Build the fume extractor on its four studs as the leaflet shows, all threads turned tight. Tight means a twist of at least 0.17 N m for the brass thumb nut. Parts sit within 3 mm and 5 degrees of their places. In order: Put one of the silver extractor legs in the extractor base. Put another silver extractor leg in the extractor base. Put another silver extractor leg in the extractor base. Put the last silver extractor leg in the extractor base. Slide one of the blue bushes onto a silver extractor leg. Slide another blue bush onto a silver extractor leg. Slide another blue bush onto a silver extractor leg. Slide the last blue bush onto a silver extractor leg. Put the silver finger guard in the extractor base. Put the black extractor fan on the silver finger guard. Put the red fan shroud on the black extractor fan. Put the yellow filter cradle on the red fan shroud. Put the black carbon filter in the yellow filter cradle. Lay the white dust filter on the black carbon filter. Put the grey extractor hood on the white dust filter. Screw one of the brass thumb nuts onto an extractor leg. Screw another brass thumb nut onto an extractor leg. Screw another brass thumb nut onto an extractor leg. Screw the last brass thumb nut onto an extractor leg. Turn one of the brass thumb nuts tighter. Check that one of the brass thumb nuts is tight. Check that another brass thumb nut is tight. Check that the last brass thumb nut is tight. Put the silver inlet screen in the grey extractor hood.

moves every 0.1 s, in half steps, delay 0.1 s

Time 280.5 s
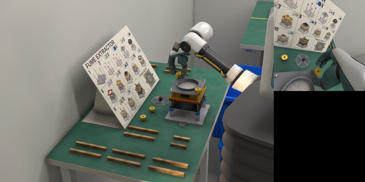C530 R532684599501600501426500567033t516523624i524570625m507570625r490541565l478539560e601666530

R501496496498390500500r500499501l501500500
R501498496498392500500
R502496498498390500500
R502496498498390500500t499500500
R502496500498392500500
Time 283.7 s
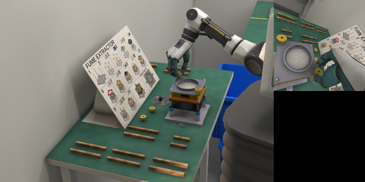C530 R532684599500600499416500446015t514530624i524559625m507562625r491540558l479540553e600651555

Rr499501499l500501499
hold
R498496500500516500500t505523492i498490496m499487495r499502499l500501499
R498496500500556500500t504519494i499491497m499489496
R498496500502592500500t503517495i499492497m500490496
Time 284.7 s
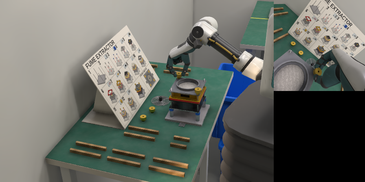C530 R532684599500600500410500544016t513529624i524558625m507562626r490543556l478542551e604665535

R500496500500610500500
R502496502502610498500t506513497i499497499
R502496502502610498500
R502496500502610498500t507513497
R502496500502610498500t509513497
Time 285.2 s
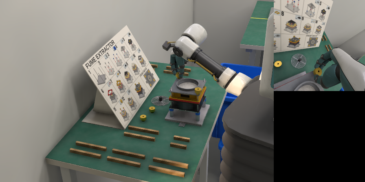C530 R531684599499600499495500600016t513530624i524558625m507563626r490543556l478542551e585663520

R504498501500610498500t507512497
R508498499500610498500t502509497m499488495
R510496496500612498500t499508497
R509496494500594498500t497506498i500499500m499490496
R507496493500556498500t498508498m499488495
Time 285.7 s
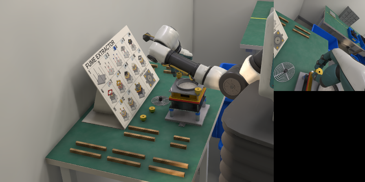C530 R531684600499600501577500564013t517532624i523556624m507564626r490543556l478542551e569651528

Ri500501500
hold
hold
hold
Ri499497499m499490496
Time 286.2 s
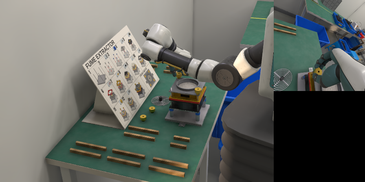C530 R532683600500600501582499557015t518530624i524559625m507562626r490543556l478542551e568649529

Rt498508498m499492497
Rt499503499i500499500m500497499
R501498496498498500500t500499500i500501500m500501500
R501498496498496500500t500497500i500503500m500503500
R501498496498490500500t500495500i500505500m500505500
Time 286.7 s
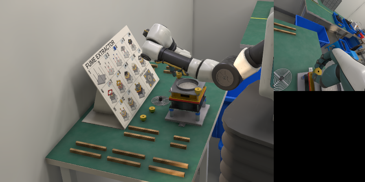C530 R532683600500600501582499557018t518529624i524560625m507564626r490543556l478542551e568649529

R501498496498460500500t498492500i500510500m500507499r500500503l500499501
R500498498500424500500t498495500i500510500r500498506l500498505
R502498498500402500500t498498500i500506500m499503500r500499504l500499504
R502498498500396500500t498500500m499500500r500498505l501499506
R501496496500392500500r500499504
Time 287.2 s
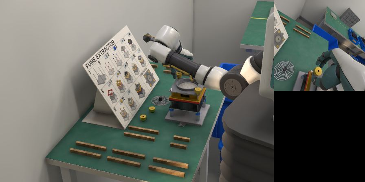C530 R532684599500600499540501592033t516523624i524571625m507571625r490542561l478540555e578659522

R499496496502392502500r500498503l501499504
R499496496502394502500r500500502l500500502
R501498496500394500500r500500502
R501496496500392500500l500500501
R501496496500390500500
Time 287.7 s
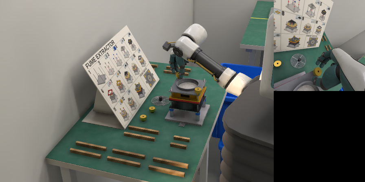C530 R532684599500600500448500586033t515523624i524571625m506570625r490541565l478539559e597666527

R501498496500392500500
R502498498498398500500
R502496498498432500500
R500496498498470500500
hold
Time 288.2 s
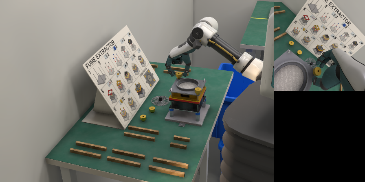C530 R532684599500600501403500523033t515523624i524571625m506570625r490540566l478539560e608662542

R499496496t500505500i499496500m500495500
hold
Rt500505500m500495500
Rt500504500i500496500m500495500
Rt500504500m500495500
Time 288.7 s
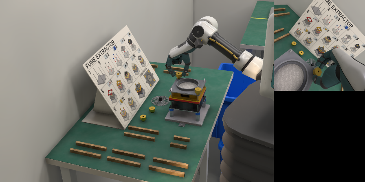C530 R532683599500600500403500523023t515528624i523567625m506565625r490540566l478539560e608662542

Rt500501500i500496500m500495500
Rt500499500i500496501m500500499
Ri500496500m500501499
Ri500495500
Ri500494500
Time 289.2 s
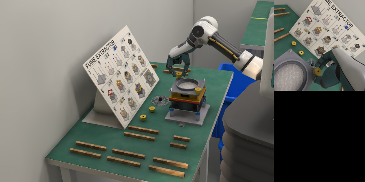C530 R532683599500600500403500523020t515527625i524561626m506564625r490540566l478539560e608662542

Rt500505499i500498499m500499500
Rt501513497i499495498m500495499r500500498l500500498
Rt501515496i499494497m500494498r500500497l501500497
Rt501515496i498493498m500494498
R500496498500504500500t501517495i498491497m499492497r500500497l501501497
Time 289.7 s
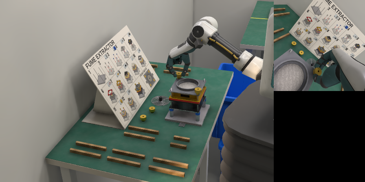C530 R532684599500600500403500523016t515530624i524559625m506563625r490540564l479539558e608662542

R500496498500538500500t501519493i498490496m499491496r500500497
R498496500500574500500l501500498
R500496500502564500500t503522492i498489496m500489495r500500497l500500498
R500494500502530500500t506525491i498489496m500488495l500500498
Rt509527490i497488496m500486494r500501497l500500498
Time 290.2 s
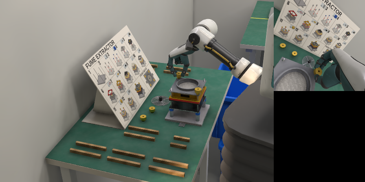C530 R532684598500600500418500557014t510531623i524558625m506563625r490540560l479540554e603665533

Rl500501498
Rt510528489i497489495r500501498
R500496500502512500500t511528489
R500496500502536500500
R500496502500556500500r499501499l500501499
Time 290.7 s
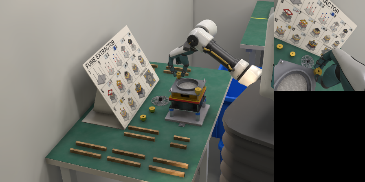C530 R532684599500600500422500563014t511531623i525557625m507563625r490541557l478541552e601666530

R500496502500564500500
R500496502502566500500t513527489m498485493
R500496502502566498500
R500494502500566498500t515528489r500501499
R502494502500566500500
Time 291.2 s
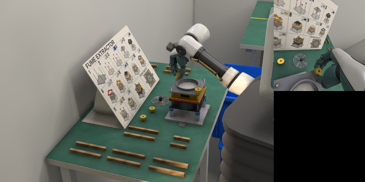C530 R531684599500600500466500594013t510532623i525557624m505563625r490542556l478542551e590665522

R502496502502566500500
R502494502502568498500t516528488
R504494501500556498500
R506494501500532498500t507527489i497489496m500482492
Rt493516494m501486495
